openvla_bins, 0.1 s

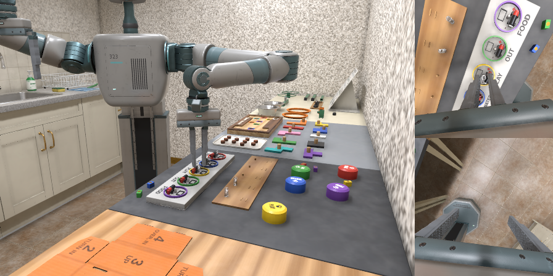R -601 -196 958, 0 96 28, -100 0 0, 128. L -26 75 959, 1 96 27, -99 4 -12, 20. Base. Camera 387, 0 -96 -27

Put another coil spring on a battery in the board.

128 128 128 128 128 128 255 137 125 121 128 128 128 42 128 128 128
